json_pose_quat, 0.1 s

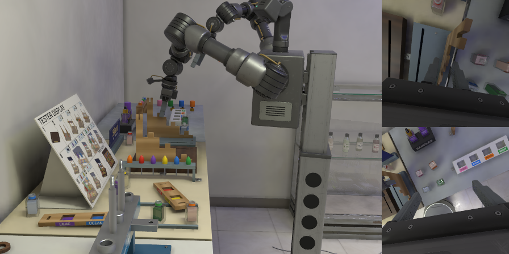R 457 -290 332, 42 0 -91, 0 -100 0, 110. L 539 -3 136, 21 5 -98, 23 -97 0, 28. Base. Camera -14 1766 529, 23 -95 -24, -97 -24 2
{"right": {"position": [0.457, -0.290, 0.332], "rotation": [0.000, 0.977, 0.001, 0.215], "gripper": 0.110}, "left": {"position": [0.539, -0.003, 0.136], "rotation": [0.013, -0.988, -0.113, -0.106], "gripper": 0.028}, "base": [0.000, 0.000, 0.000]}

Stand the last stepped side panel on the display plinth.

{"right": {"position": [0.458, -0.290, 0.332]}, "left": {"position": [0.539, -0.004, 0.111], "rotation": [0.009, -0.988, -0.111, -0.103]}}
